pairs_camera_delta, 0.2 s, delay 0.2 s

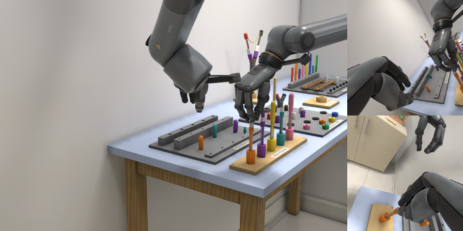R 209 0 1259, 0 96 28, -89 13 -44, 1, tips 17 38 124, 24 53 125, 6 56 125, -13 40 65. L 59 -32 1129, 11 68 72, 9 72 -69, 14, tips 17 -32 124, 25 -62 124, 6 -62 125, -14 -63 121. Camera 491, -1 -96 -28

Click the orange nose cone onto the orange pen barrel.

R: position x=+2 y=+9 z=+4 grip=-1 thumb thumb_x=+2 thumb_y=+16 thumb_z=-5 index index_x=-1 index_y=-8 index_z=-3 middle middle_x=+0 middle_y=-7 middle_z=-3 ring ring_x=+0 ring_y=+1 ring_z=-5 | L: position x=+0 y=+0 z=+0 grip=-1 thumb thumb_x=+0 thumb_y=+0 thumb_z=-1 index index_x=+0 index_y=+0 index_z=+1 middle middle_x=+0 middle_y=+0 middle_z=+0 ring ring_x=+0 ring_y=+0 ring_z=+0
